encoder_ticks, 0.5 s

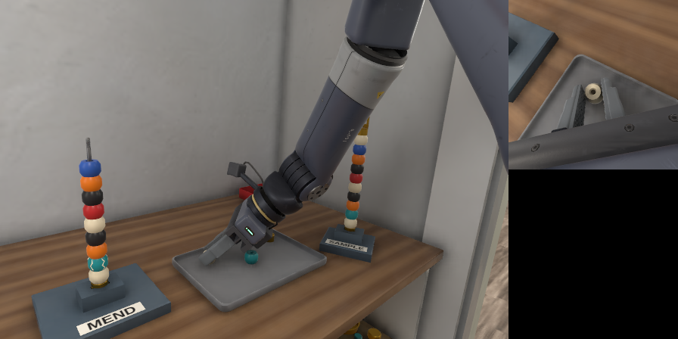R joints 13 50 95 78 41 52, 581 30 24, 45 55 -70, 77 -63 0, 24. Torso joints 441. Base. Camera 104 268 314, 80 -55 -24, -56 -83 4
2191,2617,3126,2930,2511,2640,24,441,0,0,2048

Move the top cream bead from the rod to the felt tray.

2191,2620,3124,2927,2509,2642,35,440,0,0,2048
